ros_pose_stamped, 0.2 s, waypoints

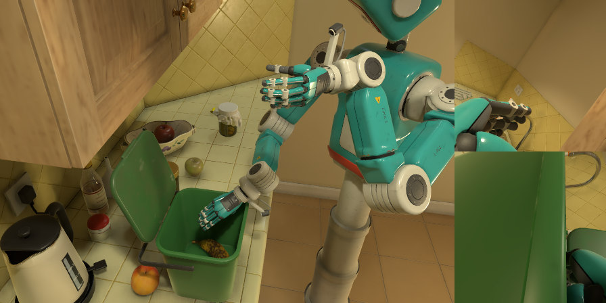R 395 -121 1063, 24 -46 -86, 96 22 15, 63, tips 10 -9 81, 14 69 82, 3 70 83, -8 70 80, -19 68 68. L 391 33 1500, 72 -70 2, -69 -72 -5, 63, tips 10 8 81, 14 -69 82, 3 -70 83, -8 -70 80, -19 -69 68. Camera 720 407 1716, -46 -67 -58, -83 56 0
right_pose: {position: {x: 0.3953, y: -0.1211, z: 1.0635}, orientation: {x: 0.617, y: 0.740, z: -0.103, w: 0.248}}
right_gripper: {position: 0.0634}
right_thumb: {thumb_x: 0.0101, thumb_y: -0.0086, thumb_z: 0.0810}
right_index: {index_x: 0.0138, index_y: 0.0695, index_z: 0.0820}
right_middle: {middle_x: 0.0026, middle_y: 0.0700, middle_z: 0.0830}
right_ring: {ring_x: -0.0082, ring_y: 0.0700, ring_z: 0.0801}
right_little: {little_x: -0.0187, little_y: 0.0680, little_z: 0.0680}
left_pose: {position: {x: 0.3911, y: 0.0330, z: 1.5003}, orientation: {x: 0.641, y: -0.280, z: 0.669, w: 0.250}}
left_gripper: {position: 0.0634}
left_thumb: {thumb_x: 0.0099, thumb_y: 0.0076, thumb_z: 0.0813}
left_index: {index_x: 0.0139, index_y: -0.0694, index_z: 0.0821}
left_middle: {middle_x: 0.0026, middle_y: -0.0697, middle_z: 0.0827}
left_ring: {ring_x: -0.0083, ring_y: -0.0702, ring_z: 0.0802}
left_little: {little_x: -0.0186, little_y: -0.0686, little_z: 0.0676}

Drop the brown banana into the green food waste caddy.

right_pose: {position: {x: 0.3928, y: -0.1211, z: 1.1243}, orientation: {x: 0.617, y: 0.740, z: -0.103, w: 0.249}}
right_thumb: {thumb_x: 0.0101, thumb_y: -0.0076, thumb_z: 0.0808}
right_index: {index_x: 0.0137, index_y: 0.0699, index_z: 0.0826}
right_middle: {middle_x: 0.0026, middle_y: 0.0698, middle_z: 0.0830}
right_ring: {ring_x: -0.0086, ring_y: 0.0702, ring_z: 0.0801}
right_little: {little_x: -0.0189, little_y: 0.0692, little_z: 0.0679}
left_pose: {position: {x: 0.3907, y: 0.0330, z: 1.5004}, orientation: {x: 0.641, y: -0.280, z: 0.670, w: 0.251}}
